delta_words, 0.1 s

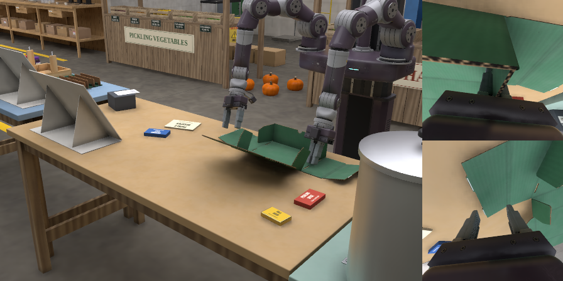R 82 602 1718, -17 88 -45, 69 -22 -69, 60. L 362 642 1444, -27 91 -32, 69 -4 -72, 8. Base. Camera 662, 0 36 93, 100 0 0

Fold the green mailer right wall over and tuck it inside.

R right 3 down 25 near 3 tipnear 4 tipright 5 L right 1 down 4 tipaway 0 close 3 B500500500
